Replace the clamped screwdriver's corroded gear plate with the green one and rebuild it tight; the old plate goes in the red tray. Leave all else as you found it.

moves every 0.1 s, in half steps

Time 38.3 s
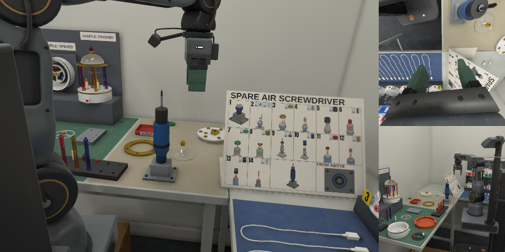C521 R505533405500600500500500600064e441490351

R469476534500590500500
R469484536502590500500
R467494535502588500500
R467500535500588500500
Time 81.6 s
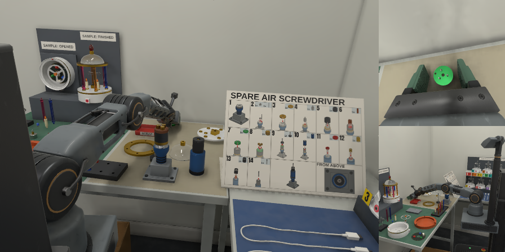C521 R482608543509552585599500489062e457558422

R500498500500500500463
hold
hold
hold
hold
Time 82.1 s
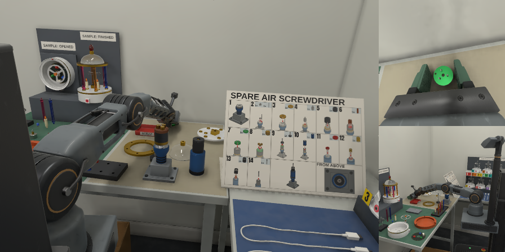C521 R481607544509552585599500489046e457558422

hold
hold
hold
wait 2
R499486498
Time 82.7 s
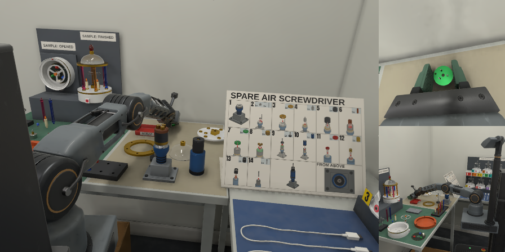C521 R481607543509552585599500489041e457558422

R497474495
R490468489500498500500
R486476480500496500500
R481480475500494500500
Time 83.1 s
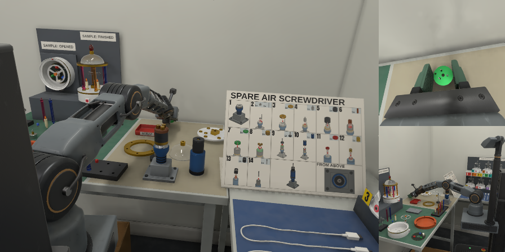C521 R479602541508551585600500491041e456550421

R480484473500490500500
R472488469500484500500
R466488459500476500500
R454484444500458500500
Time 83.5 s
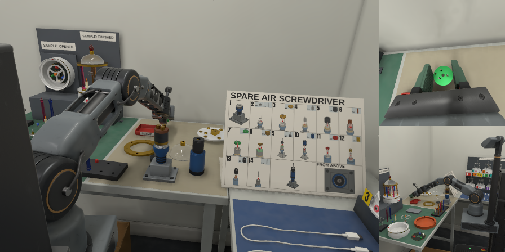C521 R473599533496551586600500505041e455539417

R440482431500440500500
R433486425500426500500
R433490425498418500500
R436494423498416501500
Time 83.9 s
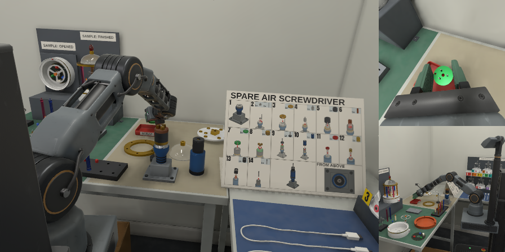C521 R460596518454552572584499554041e458530412

R439494420498414501500
R438498416498412500500
R438500414498410500500
R437500409498408500500
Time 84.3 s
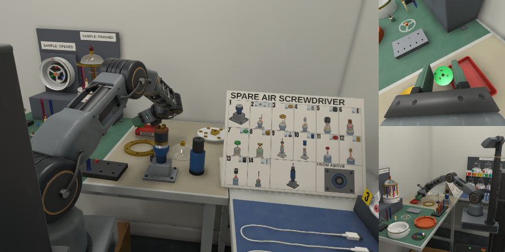C521 R447595501421552532537499593041e461532412

R438502405498406500500
R442504406498404500500
R446506407498406500500
R448508406498406500500
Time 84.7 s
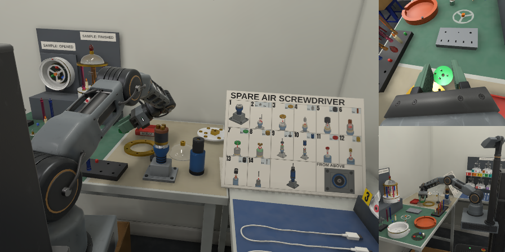C521 R435595481418552476471499596041e457538416

R448510406498408500500
R443516400497414497500
R441524400497426497500
R448532414499448498500
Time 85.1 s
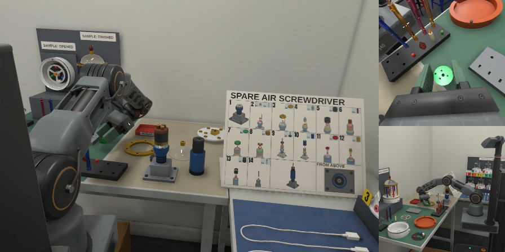C521 R423599461443551435425499566041e445537418

R461540438499470498500
R482540465
R493534488
R500524500
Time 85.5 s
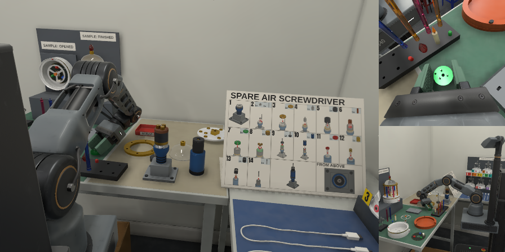C521 R419607455449551431419500559041e441535418

R500516500
hold
R502504500500500500500
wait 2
R500504500500500500515
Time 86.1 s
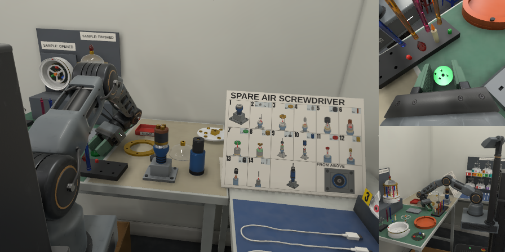C521 R419607455449551431419500559041e441536418

hold
hold
hold
hold
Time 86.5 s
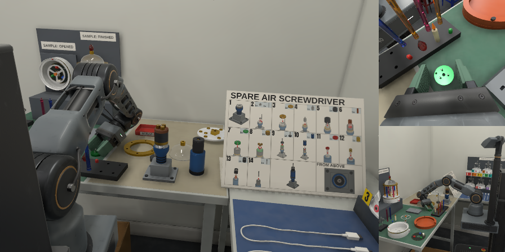C521 R419608455449551431419500559055e441536418

hold
R498496500
R498484500
R502466499500498498500
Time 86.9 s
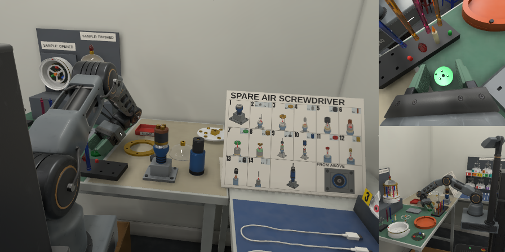C521 R419606455449551431419500559056e441535418

R514450495
R532438487507496496463
R557430476517492490500
R577428469529484482500
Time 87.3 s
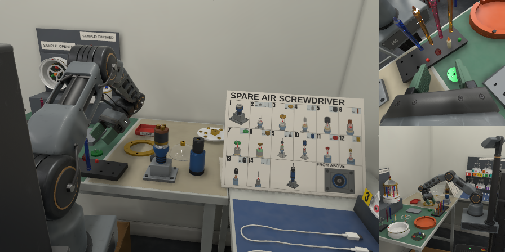C521 R427592451455560433417500555051e442525412

R590432468538476476500
R597436465545470474500
R598438466551470475500
R600440466553470475500
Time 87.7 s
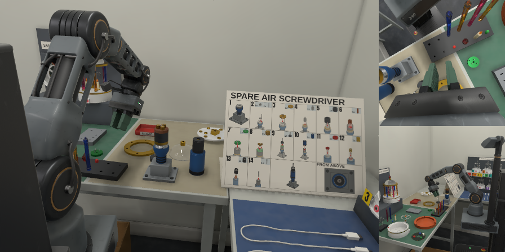C521 R447579444479585452408499538019e444506394

R602442466554468478500
R602444466556468482500
R602446468555470486500
R600452468546476488500
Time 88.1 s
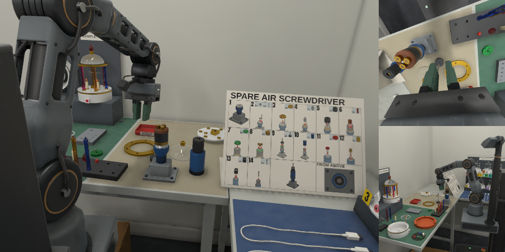C521 R468568438497599486402499517019e444494370

R596460467535482492500
R579478471522488495500
R554498480511494498500
R527508488
